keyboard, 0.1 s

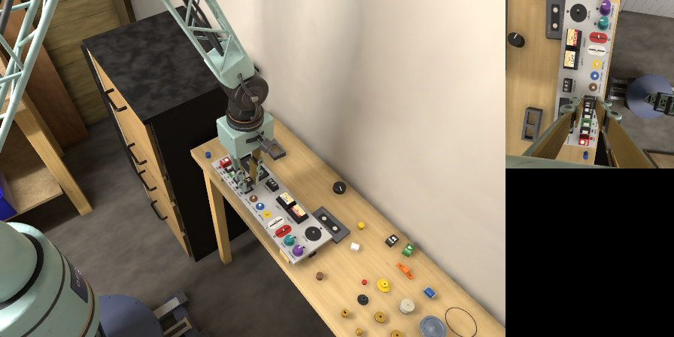R -32 858 657, 0 100 0, -82 0 -57, 29. Base. Camera 947, -2 78 63, 100 2 0

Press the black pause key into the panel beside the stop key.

> a1 f4 x9
